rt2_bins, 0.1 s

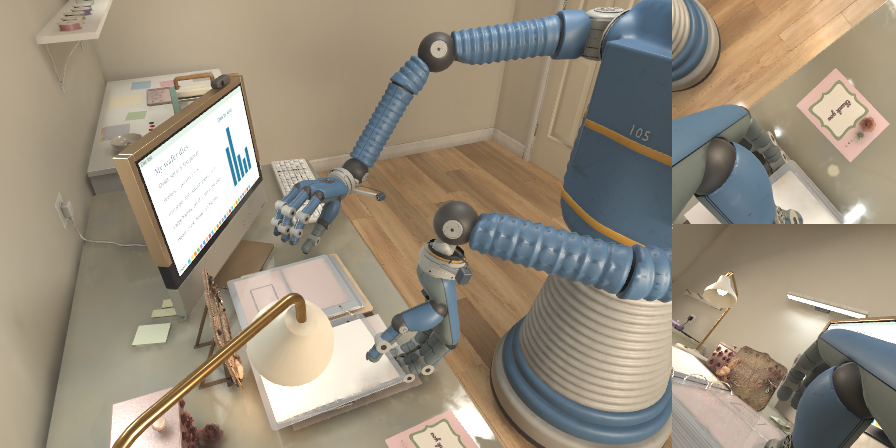R 941 -245 87, 63 44 -64, 52 37 77, 60, tips 27 32 198, 37 118 200, 7 118 200, -22 119 194. L 880 187 64, 81 -2 -59, 58 -14 80, 46, tips 26 -39 198, 37 -111 200, 7 -111 200, -22 -112 194. Camera 1159 733 815, -26 -79 -56, -94 33 -3

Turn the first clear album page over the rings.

0 129 128 128 128 128 128 156 128 128 128 128 128 128 128 128 128 128 128 128 120 128 127 128 128 129 178 128 128 128 128 128 128 128 128 128 128 128 128
